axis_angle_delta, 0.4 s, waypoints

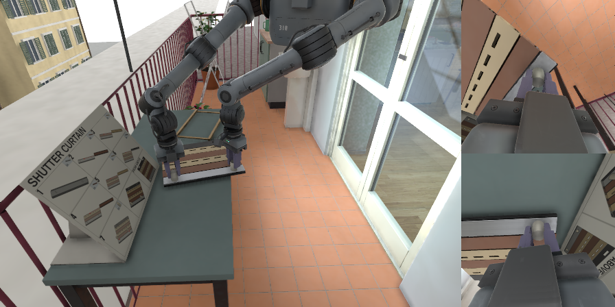R 609 -208 46, 0 0 -100, 87 -50 0, 25. L 425 -66 46, -1 0 -100, 18 98 0, 25. Base. Camera 1091 464 639, -65 -53 -54, -62 79 -3

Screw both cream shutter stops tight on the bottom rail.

right position: 0.0 0.1 0.0; rotation: 0.00 0.00 -1.00 39.1; gripper: 1.5
left position: 0.1 0.0 0.1; rotation: 0.00 -0.01 -1.00 39.3; gripper: 1.5
base: 0.0 0.0 0.0
